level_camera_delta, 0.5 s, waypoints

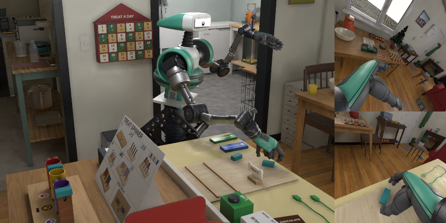R 433 734 1527, 14 94 31, 89 2 -45, 73, tips 15 2 125, 24 90 126, 6 89 125, -10 40 66, -21 39 59. L 624 371 2293, 25 38 -89, -94 -12 -31, 96, tips 15 12 123, 21 -106 124, 4 -106 125, -13 -107 122, -28 -104 102. Base. Camera 1592, 0 32 95, 100 1 0

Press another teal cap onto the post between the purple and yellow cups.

R503526502500501500488t500504500i500492500m500491500r500500500l500500500 L500499499500500500500 B500500500
